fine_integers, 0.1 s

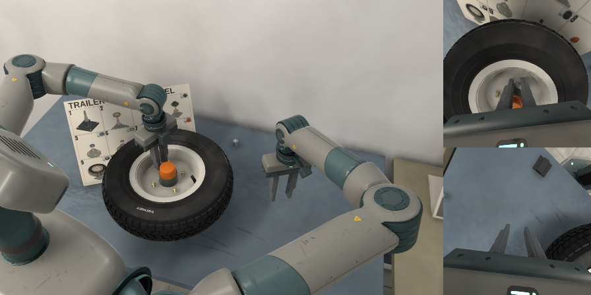R 635 -222 157, -1 0 -100, -67 75 0, 39. L 563 160 156, -1 0 -100, 98 -20 -1, 18. Base. Camera -66 -404 1086, 61 33 -72, 49 -87 1
63487,-22184,15741,11165,-29307,-44,3946,56275,15971,15599,-24278,-19838,35,1826,0,0,0

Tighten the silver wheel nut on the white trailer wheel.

63485,-22186,15733,11165,-29304,-30,3946,56368,15957,15609,-27413,-15196,31,25,-8,5,-1
